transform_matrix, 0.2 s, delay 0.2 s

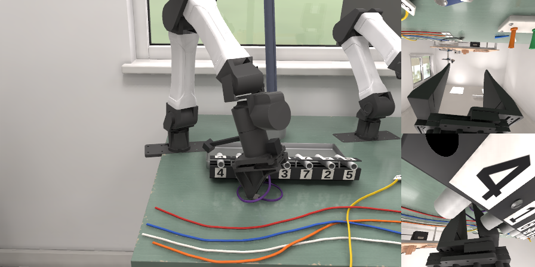R 339 -165 13, 23 27 -93, -76 65 0, 18. L 359 302 104, 90 -22 -38, 30 95 14, 75. Camera 953 -374 423, -91 14 -39, 15 99 1
right matrix: -0.610 -0.758 0.232 0.339 -0.708 0.652 0.270 -0.165 -0.356 0.000 -0.934 0.013; gripper: 0.018
left matrix: -0.327 0.295 0.898 0.359 0.237 0.945 -0.225 0.302 -0.915 0.139 -0.379 0.104; gripper: 0.075

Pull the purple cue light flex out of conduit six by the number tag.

right matrix: -0.658 -0.704 0.269 0.353 -0.652 0.711 0.263 -0.170 -0.376 -0.003 -0.926 0.046; gripper: 0.008
